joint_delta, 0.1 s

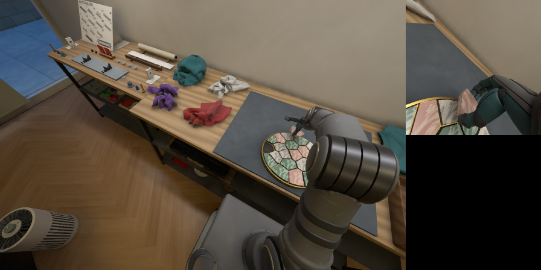R joints -27 26 -27 101 10 19 7, 576 34 83, 0 0 -100, 99 -14 0, 42, tips 13 10 105, 17 66 105, 3 64 105. Torso joints 475. Base. Camera 1 196 636, 49 29 -82, 51 -86 0

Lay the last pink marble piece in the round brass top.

R775439786545634503107485t501512499i500492499m500496499 B500500500
